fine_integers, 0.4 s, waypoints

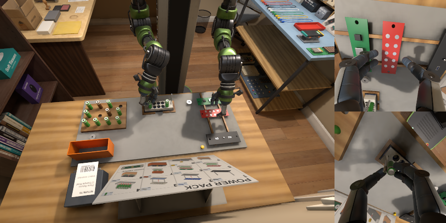R 449 -213 87, -2 0 -100, -71 71 1, 14, tips 0 -16 146, 12 14 147, -12 15 147. L 507 123 63, -2 -1 -100, 100 0 -2, 52, tips 0 35 146, 12 -34 147, -12 -34 147. Base. Camera 900 -199 688, -54 9 -84, 12 99 3
44853,-21272,8674,11980,-28886,-151,1372,0,-1615,14552,1152,1443,14692,-1151,1491,14709,50654,12303,6282,-22153,-22132,312,5230,0,3527,14568,1152,-3416,14704,-1151,-3411,14707,0,0,0

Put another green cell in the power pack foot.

44853,-21272,9674,12022,-28978,-6,1711,0,-1770,14559,1152,1691,14702,-1152,1654,14717,50610,12329,6217,-22152,-22131,315,5275,0,3585,14570,1151,-3468,14707,-1151,-3461,14711,-15,9,-1
